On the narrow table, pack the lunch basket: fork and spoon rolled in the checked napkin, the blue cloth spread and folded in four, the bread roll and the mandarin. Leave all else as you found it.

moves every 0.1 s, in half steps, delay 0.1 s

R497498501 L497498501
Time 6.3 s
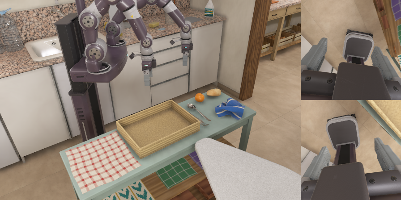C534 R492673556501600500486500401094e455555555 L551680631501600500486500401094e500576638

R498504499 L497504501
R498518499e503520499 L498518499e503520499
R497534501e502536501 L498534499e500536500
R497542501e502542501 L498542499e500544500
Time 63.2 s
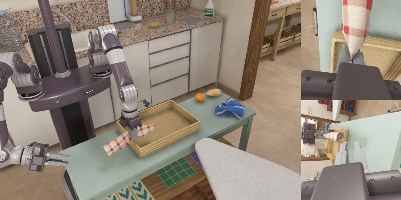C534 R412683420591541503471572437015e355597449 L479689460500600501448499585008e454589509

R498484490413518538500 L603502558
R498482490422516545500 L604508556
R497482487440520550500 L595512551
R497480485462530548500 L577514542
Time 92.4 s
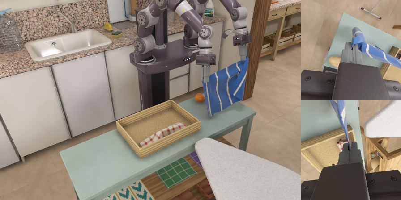C534 R561651513499591458548464420005e515566578 L619644549516593468423491436002e580563624

R488456480475502501500 L511506497505520491500
R494478490487502500500 L504502500
R496492498
R497496501499500502500 L499498502500500500500
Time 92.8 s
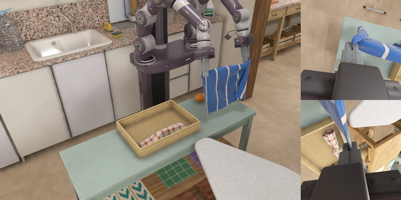C534 R560646510498585448547455424005e513565581 L620645548517593468418495443002e581564623

hold
hold
L496498503
hold
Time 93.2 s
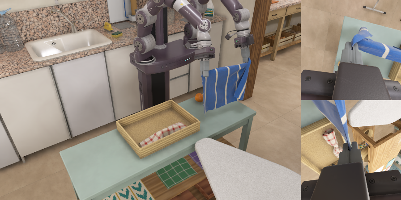C534 R560645510497585448547455424005e513565581 L620645548516593468418495443002e581564623

hold
L499498502
hold
hold
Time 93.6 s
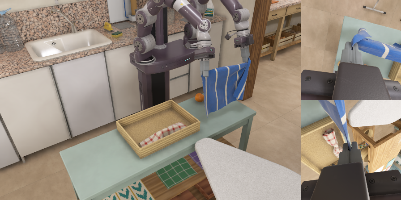C534 R559645510497585448547455424005e513565581 L620645548516593468418495443002e581564623

hold
hold
hold
hold
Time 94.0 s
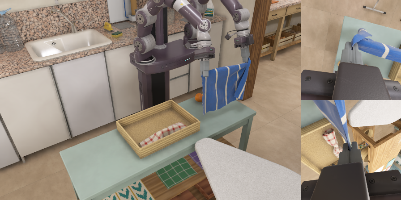C534 R559645510497585448547455424005e513565581 L620645548516593468418495443002e581564623

hold
hold
hold
hold
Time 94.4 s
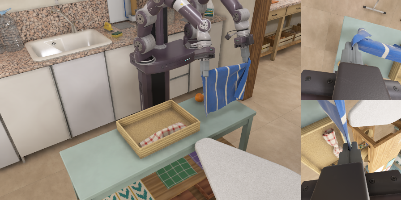C534 R559645510497585448547455424005e513565581 L620645548516593468418495443002e581564623

hold
hold
hold
hold
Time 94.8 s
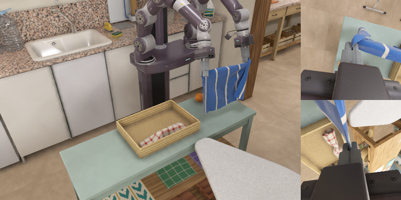C534 R559645510497585448547455424005e513565581 L620645548516593468418495443002e581564623

hold
hold
hold
hold
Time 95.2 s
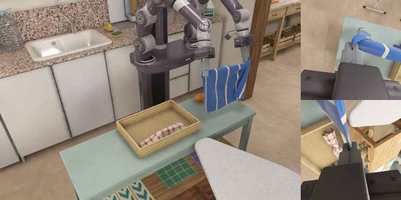C534 R559645510497585448547455424005e513565581 L620645548516593468418495443002e581564623

hold
hold
R508502488494500495500 L506502488496502495500
R519508472486498488500 L517506471487504491500
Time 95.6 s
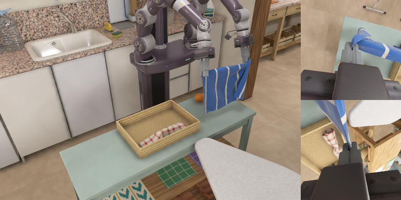C534 R560645510498585447547454424005e513565581 L621645548517593468418495443002e581564623

R532512447475498483500 L533514449479504485500
R544518428467498476500 L544518433472504481500
R551528423472496476500 L548528426470506480500
R549536426478496482500 L547536427473504482500
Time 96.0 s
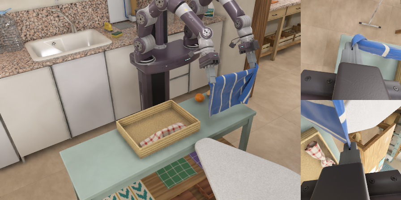C534 R568650497510574433540436435002e516570577 L628649536525584453415496447002e584567618

R541552438 L539552437483502489500
R532564451499498497500 L529566452494502495500
R516574472509498505500 L517576475506500501500
R502580496515500510500 L502580496520500510500
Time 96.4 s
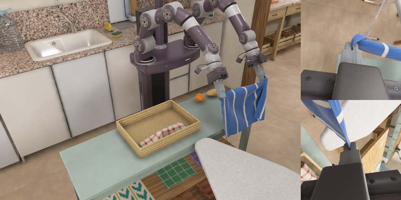C534 R577665484513571431539432437002e527584564 L637665522529580447414497449002e592581604

R484578523522502518500 L484578523532500517500
R470574545529502526500 L470574545541500521500
R461570558535502532500 L461570558547500527500
R458566564541504535500 L455566565549500528500
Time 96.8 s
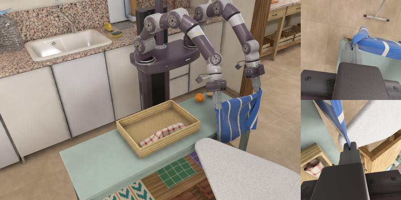C534 R571682492498585447548454425002e532589560 L631682530515595473415498448002e595589597

R456564567540504532500 L453564568544500523500
R455558569533504528500 L453560568536500518500
R451552569523502525500 L450554571521500511500
R451548569518502523500 L448550574511500506500
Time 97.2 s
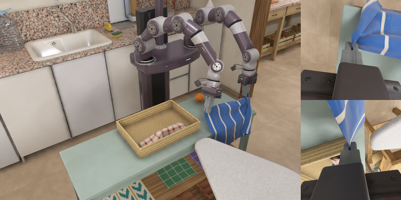C534 R563694504479592467552482417002e535593559 L623695543502600498415500447002e596594594

R451544569512502520500 L448546574
R453542566509502518500 L453544570
R455538560506502514500 L455540565
R460530556503500511500 L458532559
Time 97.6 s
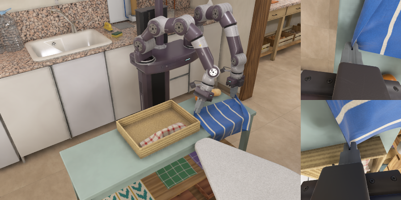C534 R551705521464590476552498415002e539597561 L611707560501600500415500447002e593592596

R465524550500500509500 L463524553
R469518543499500506500 L470520545
R480512530498500504500 L478514534
R485508519 L485508521
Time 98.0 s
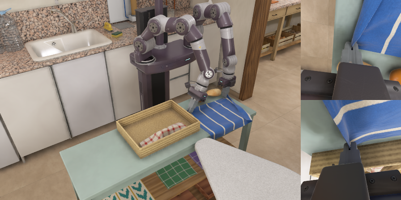C534 R545709529460588475553500415002e540598564 L605712569501600500415500447002e591592598

R493504510 L492502512
hold
R499498502
L499502502
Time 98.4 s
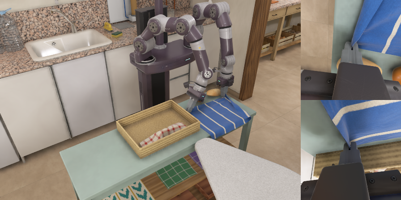C534 R544710531460588475553500415002e540598565 L603712571501600500415500447002e591592598

hold
hold
hold
hold
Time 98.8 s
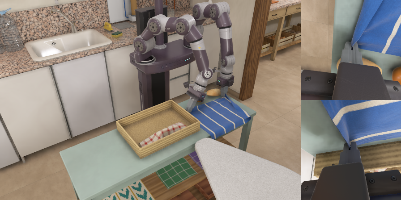C534 R544710531460588475553500415002e540598565 L603712571501600500415500447002e591592598

hold
hold
hold
hold
L498502504495500509500
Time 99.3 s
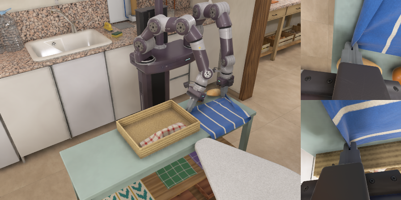C534 R544710531460588475553500415002e540598565 L603712571501600500415500447002e591592598

R496498503 L495502504490500520500
R495498504 L495504509483500534500
R496498507499500502500 L494502508474500545500
R496498507 L494500503470500550500
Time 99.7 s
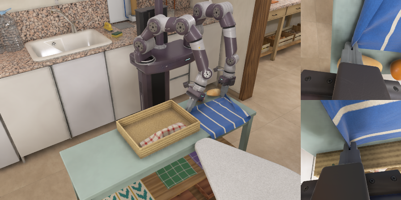C534 R544710531459588475553500415002e540598565 L603713573478597488418475449002e599594604

R495498506 L496498503469500547500
R495498504 L497494501474498536500
R496498503 L497494501483498525500
R495498502 L498496499491500513500
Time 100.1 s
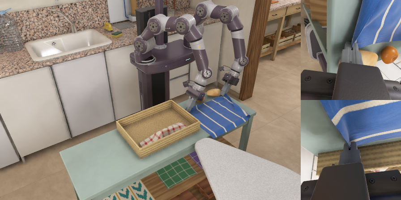C534 R543710532459588475553500415002e540598566 L602712573453583472429445456002e609601611

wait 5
L497498501
hold
hold
L497498501500500500540
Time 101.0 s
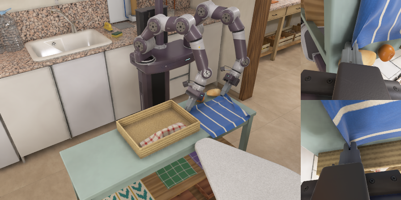C534 R543710532459588475553500415002e540598566 L602712573451582471430443457002e610602611

hold
hold
hold
L513516509
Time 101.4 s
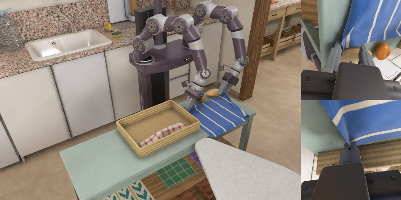C534 R542710532459588475553500415002e540598566 L600710572450581470430442458037e609601611

hold
hold
R504498502
hold
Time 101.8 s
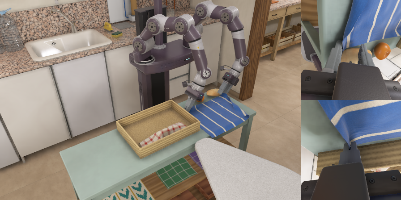C534 R542710532459588475553500415002e540598566 L600710572449581469431441459036e609602611

hold
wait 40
L513514509
L517508511505498494500
L524498515506498492500
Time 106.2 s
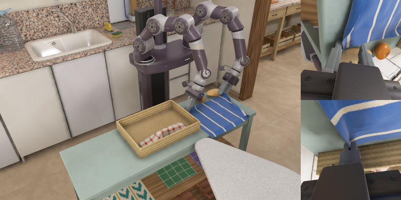C534 R542710532459588475553500415002e540598566 L601710572450581470431441458038e610601611

L528484516506500488500
L523470512505506482500
L516464499504522475500
L513468484503536468500
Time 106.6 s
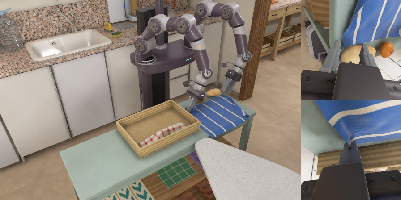C534 R543710533459588475553500415002e540598566 L607705574458587475421452462042e607594613

L512476472501546462500
L511482465501554460500
L510486458500560464500
L509488453500562469500
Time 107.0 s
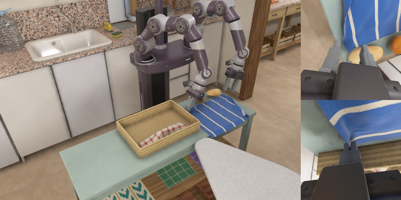C534 R543710532459588475553500415002e540598566 L610700566478597489403477499042e598589607

L507494447499566475500
L504500444498568481500
L504502444498568486500
L505502442500568487500
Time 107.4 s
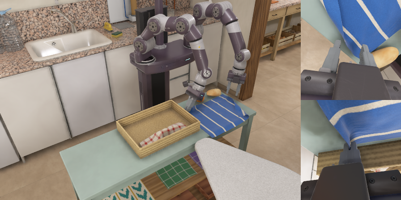C534 R543710532459588475553500415002e540598566 L611700555489599496410492542042e595592601

L504500444501566485500
L504500448500560487500
L502500461498546490500
L501500476498530495500
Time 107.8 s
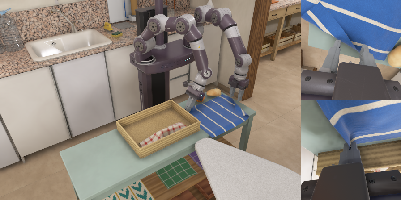C534 R543710532459588475553500415002e540597566 L612700543498600500439499579042e592598593

L501498489499514497500
hold
hold
hold
L487508504498500499471
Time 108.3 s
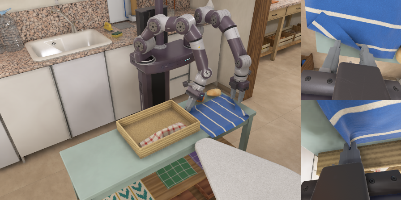C534 R543710532459588475553500415002e540597566 L613700541500600500447500585042e591600591

L476516508
L463526510
L458534512
L468540510
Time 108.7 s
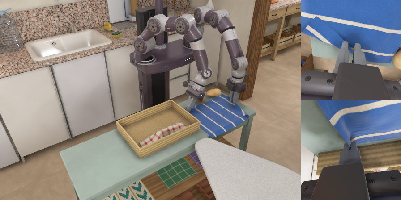C534 R543710532459588475553500415002e540598566 L607705542500600499447501585013e588601590

L485540508
L511528506
L532514503
L545506501
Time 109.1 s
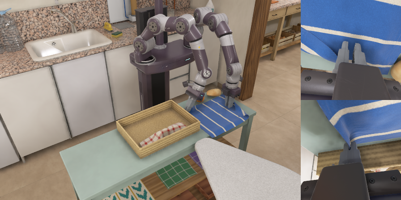C534 R543710532459588475553500415002e540598566 L605712543500600500447500585013e589605589

L550500499
L552498495
L553498489
L551498479
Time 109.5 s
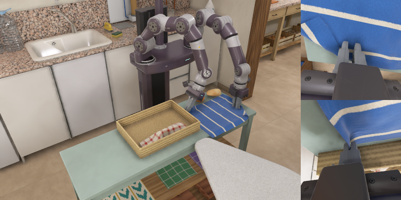C534 R543710532459588475553500415002e540598566 L618713542500600500447500585013e596610589

L550498474
L547498470
L543496466
L536486469494498495500
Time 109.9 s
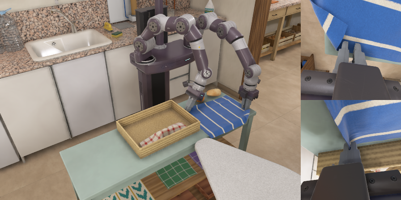C534 R543710532459588475553500415002e540597566 L629713536500600500447500585013e602618587

L531476475488498492500
L521468486484500492500
L511470497484500492500
L504480502
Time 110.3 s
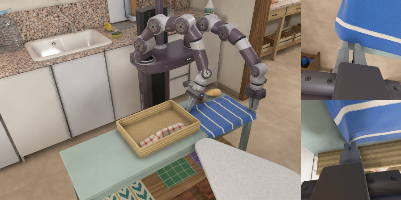C534 R543710532459588475553500415002e540597566 L635709531504600493447508584013e603616588

L499492502497500496500
hold
hold
hold
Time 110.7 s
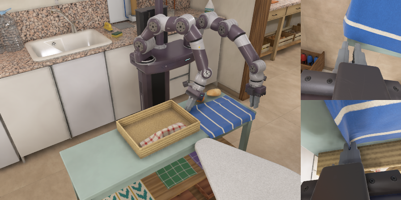C534 R543710532459588475553500415002e540598566 L635706531507599488447514584013e602613589

hold
hold
hold
hold
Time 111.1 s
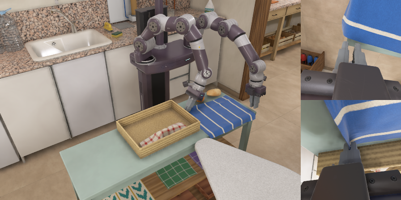C534 R543710532459588475553500415002e540598566 L635706531507599489447513584013e602613589

R499498502500500500540 L499498502500500500529
hold
hold
hold
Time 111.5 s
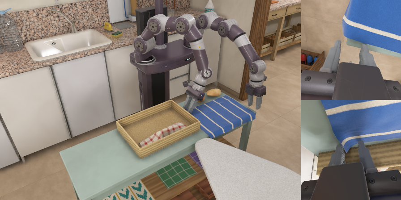C534 R543710532459588475553500415042e540597566 L635706531507599489447513584042e602613589

R496498503501500498500 L494496503502500501500
R494494508503500495500 L487492507504502505500
R494482512507500490500 L479486514508502506500
R496466516510500485500 L469484525512500506500
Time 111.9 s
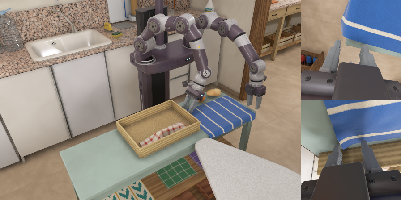C534 R543710533460589476553500415042e539596566 L634706532505599490448511584042e602612589

R504460509514500478500 L464486531514500507500
R515462488517500475500 L464488531511500506500
R529474461518500473500 L466492527505500503500
R539492437516500474500 L469496525
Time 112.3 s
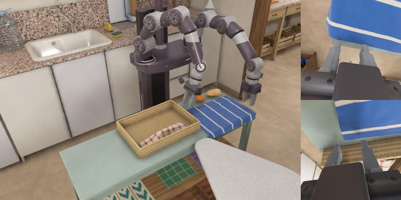C534 R545701532477596486553501415042e530586563 L626703538501600499447501585042e599606590

R544504424515500476500 L471500526
R544508424515500476500 L474500525502500501500
R537506438511500479500 L478498520
R525502457507500486500 L483498516
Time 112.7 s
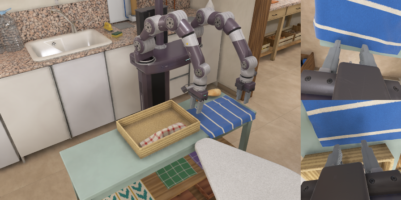C534 R554702516495600498553501415042e528592552 L620703543500600500447500585042e596602592

R515500476505500491500 L490498511
R506500492
hold
L499498502
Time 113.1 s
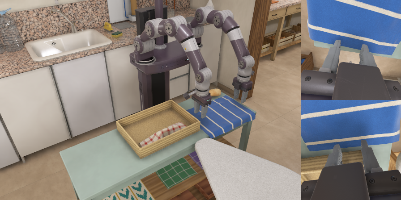C534 R557703511500600501553501415042e527594549 L619703545500600500447500585042e595601593

hold
R497508501 L497506501499502502500
R496522498497504501500 L497520501499504502500
R498536495497506501500 L498534499500504500500
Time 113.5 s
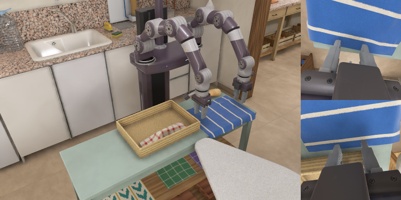C534 R557704511500600500552500415042e527595549 L619705545499600500448500586042e595601592

R498548495500506500500 L498544499500504500500
R497544496500504500500 L498540499500504500500
R497528501 L499526502
R499512502 L499510502
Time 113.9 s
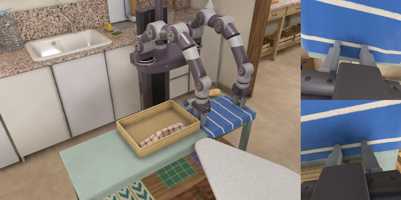C534 R557714510499600500549500413042e529602546 L618713544499600501451499587042e596608590

R499502502 L497506505
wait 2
R499502502
R499504502
hold
